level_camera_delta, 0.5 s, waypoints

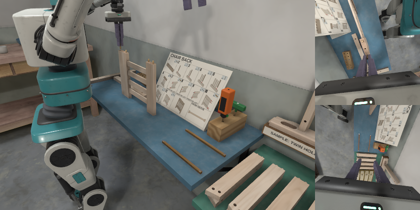R 109 23 651, 21 98 -6, 80 -14 58, 48. L -211 247 1155, -1 100 0, -89 -1 -46, 6. Base. Camera 563, 0 49 87, 100 -1 0

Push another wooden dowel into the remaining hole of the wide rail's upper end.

R500500500 L500514500500500500494 B500500500
